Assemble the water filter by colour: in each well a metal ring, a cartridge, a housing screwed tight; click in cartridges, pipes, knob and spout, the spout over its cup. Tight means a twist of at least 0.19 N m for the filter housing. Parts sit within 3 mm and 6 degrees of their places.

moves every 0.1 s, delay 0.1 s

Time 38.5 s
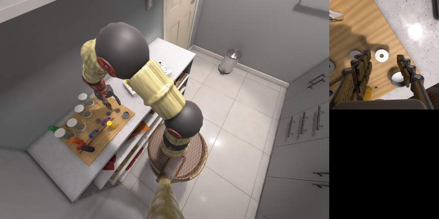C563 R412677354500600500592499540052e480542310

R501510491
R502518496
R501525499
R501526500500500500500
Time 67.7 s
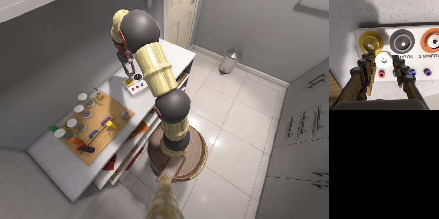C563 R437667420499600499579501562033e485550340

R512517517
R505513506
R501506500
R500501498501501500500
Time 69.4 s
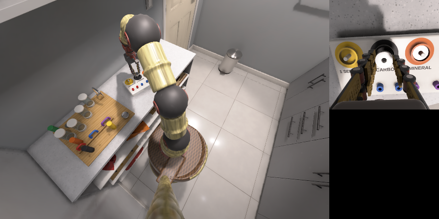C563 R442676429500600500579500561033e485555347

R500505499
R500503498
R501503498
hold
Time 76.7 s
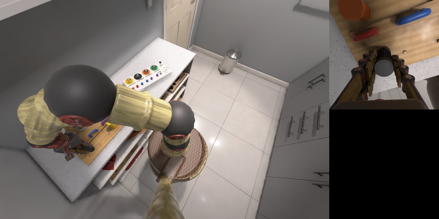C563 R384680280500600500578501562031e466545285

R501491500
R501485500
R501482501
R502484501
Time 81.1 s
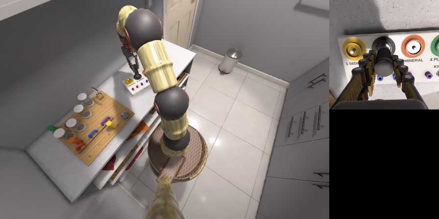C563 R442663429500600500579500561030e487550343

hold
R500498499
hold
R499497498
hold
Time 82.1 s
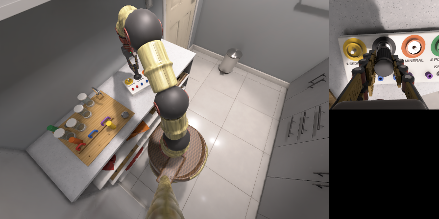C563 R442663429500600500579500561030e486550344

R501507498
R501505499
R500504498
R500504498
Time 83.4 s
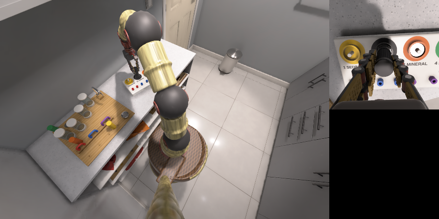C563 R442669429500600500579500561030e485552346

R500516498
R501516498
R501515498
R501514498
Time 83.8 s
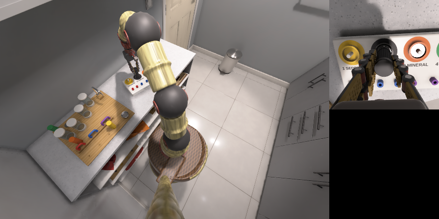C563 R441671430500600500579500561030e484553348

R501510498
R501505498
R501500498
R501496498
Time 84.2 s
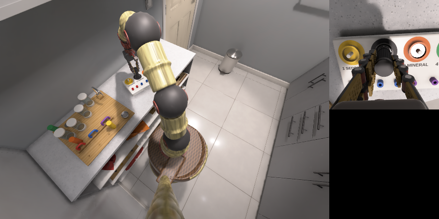C563 R441670430500600500579500561030e484553347

hold
R501495498
hold
hold
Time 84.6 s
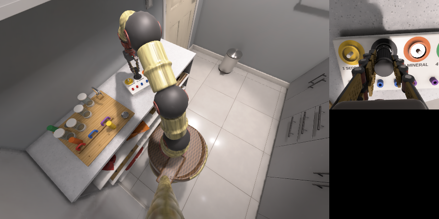C563 R442670428500600500579500561030e486553345

R501498498500500500518
R501499498
hold
R500500499
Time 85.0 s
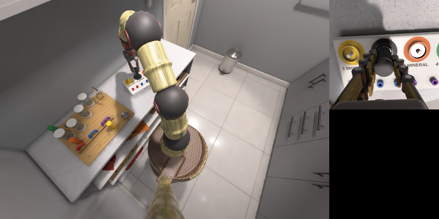C563 R442670429499600500579500561030e486552345

hold
R500499499
hold
hold
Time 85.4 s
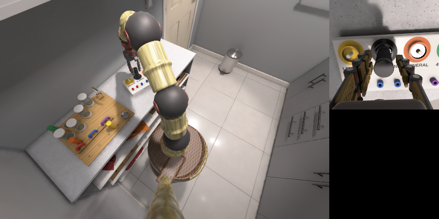C563 R442671429500600500579500561048e486553346

hold
R501491498
R501483498
R500470499
R499461497
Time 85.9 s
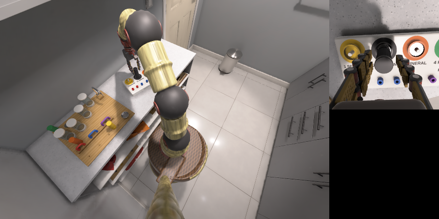C563 R442667428500600500579500561048e486552345

R495458491
R490462482
R482471469
R476480458
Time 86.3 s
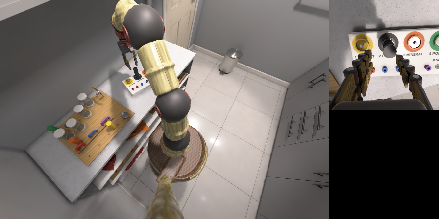C563 R439651424500600500579500561048e488546338

R473488452
R472491452
R472493452
R472493452
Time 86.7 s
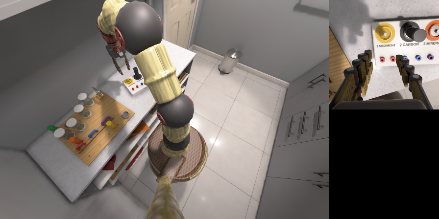C563 R428647405500600501579500561048e487541327

R472492451
R472493451499499500500
R472493451
R472494452
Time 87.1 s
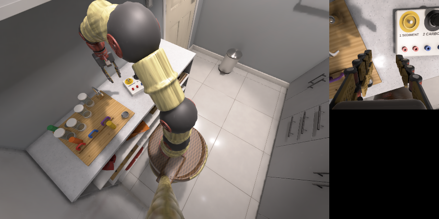C563 R417644385500600501579499561048e486537317

R473495452
R473497452
R472498452
R472500452
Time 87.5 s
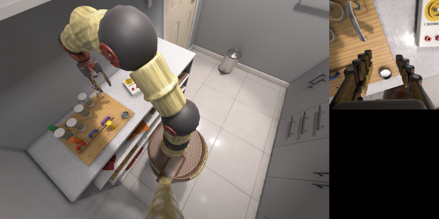C563 R405643366500600501579499561048e485536310

R473502453
R473503453
R473505453
R473506453
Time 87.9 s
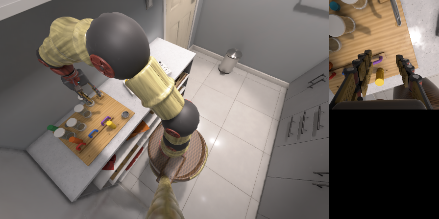C563 R393644346501600501579499562048e482536304

R473506453
R473505453
R473505454
R473506454
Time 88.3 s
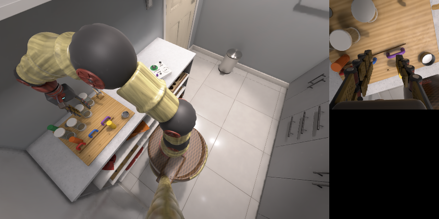C563 R382647326501600501579499562048e476537300

R473506453
R473506453
R473508454
R474512456
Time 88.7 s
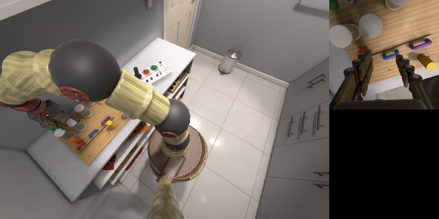C563 R370650306501600501579499562048e468540294

R479519464
R486524475
R494522488
R499516496
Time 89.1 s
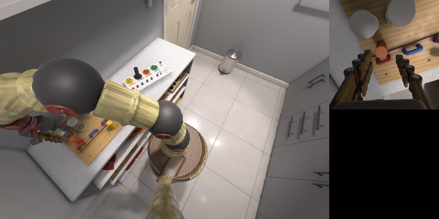C563 R362659293501600500579499562048e459545290

R501507501
R502501501
hold
hold
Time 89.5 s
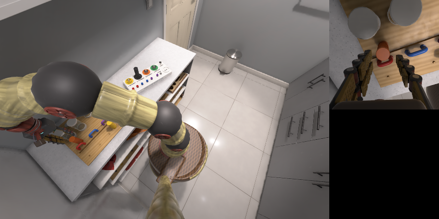C563 R362662292500600500579500562048e457547289

hold
hold
R502499501
R503499502
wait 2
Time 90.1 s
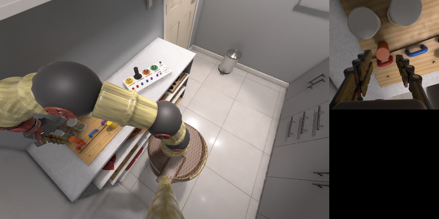C563 R362663293500600500579500562048e457547290

hold
R501503500
R500510499
R500520499
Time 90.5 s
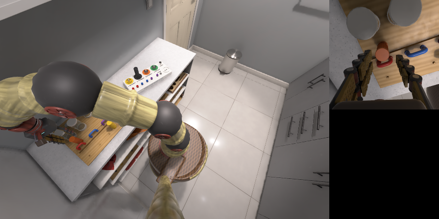C563 R362664293500600500579500562048e457547290

R500526499
R501528500
R501525500500500501474
R502518500
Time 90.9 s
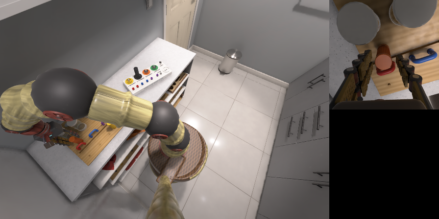C563 R362675292500600500579500562048e453551290

R502511500
hold
hold
hold
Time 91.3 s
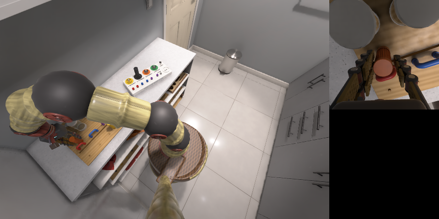C563 R362680292500600500579500562035e451553290

hold
hold
R501497500
R501492500
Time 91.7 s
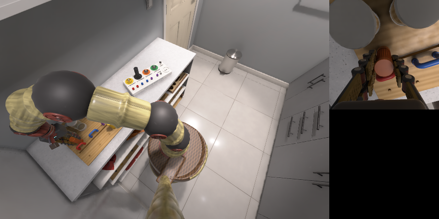C563 R362680292500600500579500562030e451553290

R501485500
R501482500
R502483501
R502489501
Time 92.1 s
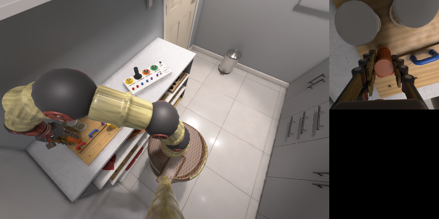C563 R362675292499600500579501562030e452551290

hold
R501499500
hold
hold
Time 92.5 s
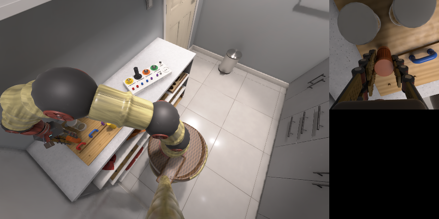C563 R362673292500600500579500562030e453551290

hold
hold
R502498500
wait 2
R502490500
R501482500
R501470500
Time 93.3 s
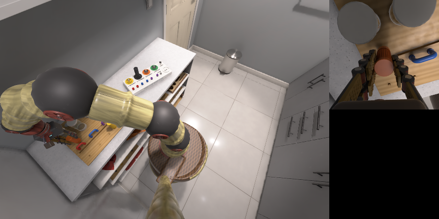C563 R362672292500600500579500562030e454550290

R502464502
R507463509
R514470519
R522479531
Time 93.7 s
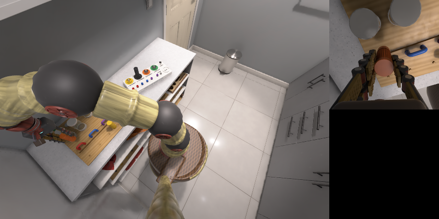C563 R363660294499600500579501562030e459546290

R528485541
R532491546501500499500
R532492547
R532494546
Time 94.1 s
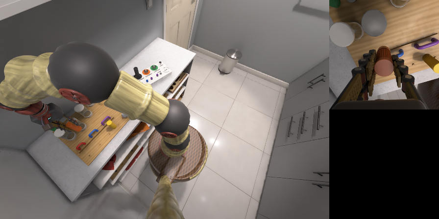C563 R372653309499600499579501561030e468541295

R532494547
R533494547
R533493547
R533494547
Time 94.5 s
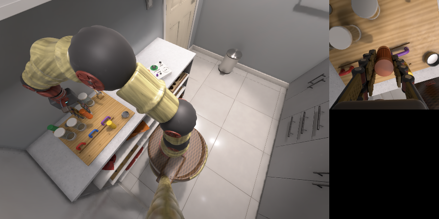C563 R385651328499600500579501561030e477537300

R532494547
R532494547
R532493547
R532493547
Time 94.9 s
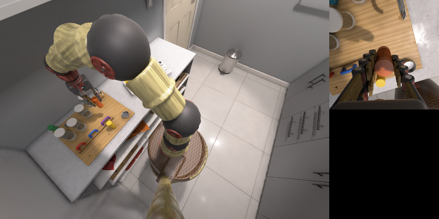C563 R398649347499600500579501562030e483536304

R533494547
R532494547
R532494548501500499500
R532494548
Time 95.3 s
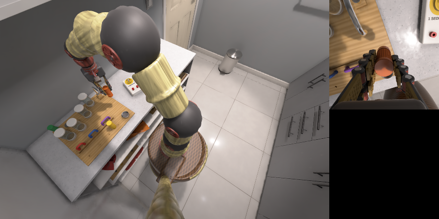C563 R410647367499600500579501561030e487535309

R532494547
R532494547
R532494547
R532494547
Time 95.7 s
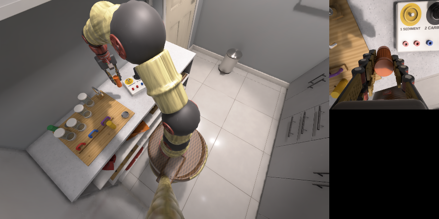C563 R423645386500600500579500562030e490536315

R532494547
R531494546
R531493546
R531495546
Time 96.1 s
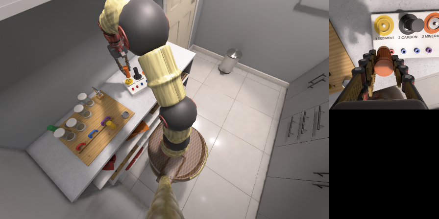C563 R436643406500600500579500562030e491538324

R532497546501500499500
R531501546
R530507544
R527519539
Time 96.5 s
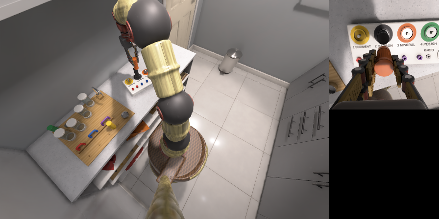C563 R448643425500600500579500562030e492542335

R523528533
R517534523
R511535514
R505528506
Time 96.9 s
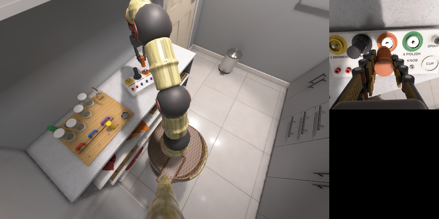C563 R458654440501600500579500562030e493549347

R501518501
R500507498
hold
hold
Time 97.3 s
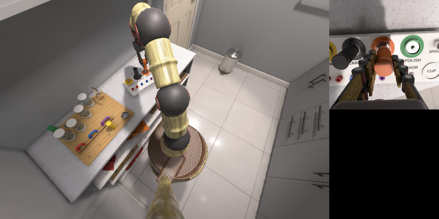C563 R459663442501600501579499562030e493553350

hold
R500499499
hold
R499499498
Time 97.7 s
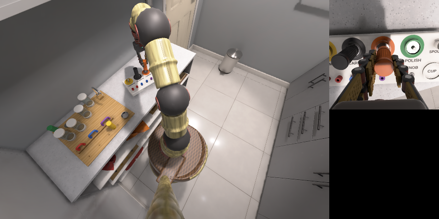C563 R459663442501600501579499562030e493553350

R498498497
hold
R500498498
hold
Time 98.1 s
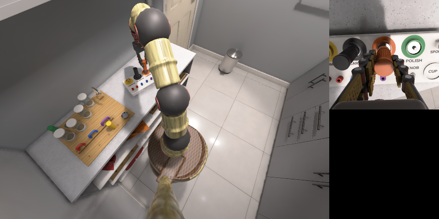C563 R459663442501600501579499562030e492553350

hold
R501502499
R501505499
R501507499
R500505499
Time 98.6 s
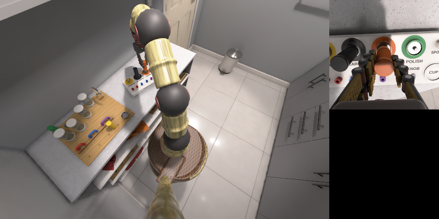C563 R459665442501600501579499562030e492553351

R500504498
R500503498
hold
hold
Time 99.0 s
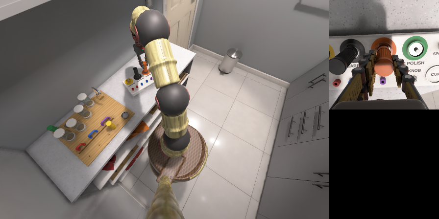C563 R459668442501600501579499562030e492554351

hold
R501502499
R501506499
R500508498
R500509498
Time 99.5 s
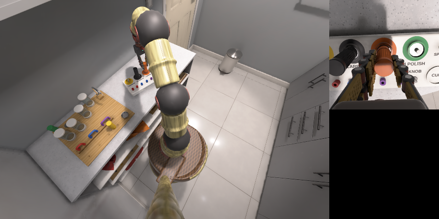C563 R459669442501600501579499562030e492555352

R500510498
R501513499
R501514499
R501515498
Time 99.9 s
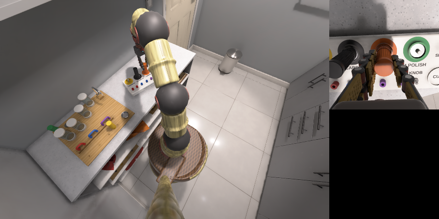C563 R459670443501600501579499562030e491556354

R500515498500500500500
hold
R501510498
R501505498
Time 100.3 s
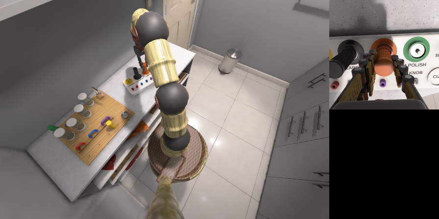C563 R458670443501600501579499562030e490556355

R501500498
R501497498
R501496498
hold
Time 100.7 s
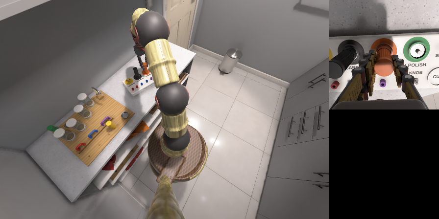C563 R459670442501600500579499562030e492555353

hold
hold
R500498498500500500518
R500499498
hold
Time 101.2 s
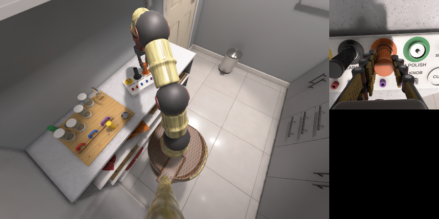C563 R459670442501600501579499562030e492555352

hold
R500499499
hold
hold
